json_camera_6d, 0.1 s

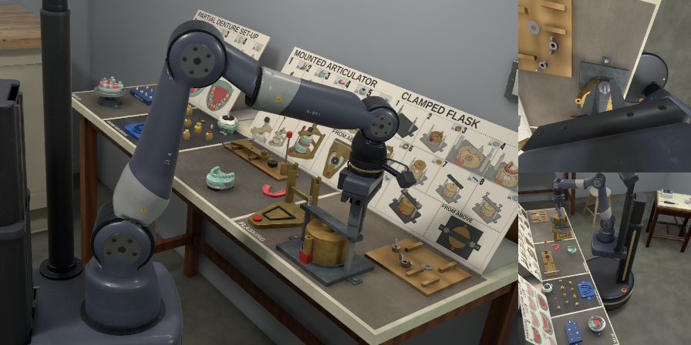R 184 107 1243, -11 91 40, -43 32 -84, 21. Base. Camera 690, 10 -91 -41
{"arm": {"position": [0.184, 0.107, 1.243], "rotation": [0.895, 0.266, -0.359, -0.434, 0.323, -0.841], "gripper": 0.021}, "base": [0.000, 0.000, 0.000]}

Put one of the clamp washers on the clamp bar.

{"arm": {"position": [0.184, 0.107, 1.242], "rotation": [0.895, 0.266, -0.359, -0.434, 0.323, -0.841], "gripper": 0.031}, "base": [0.000, 0.000, 0.000]}
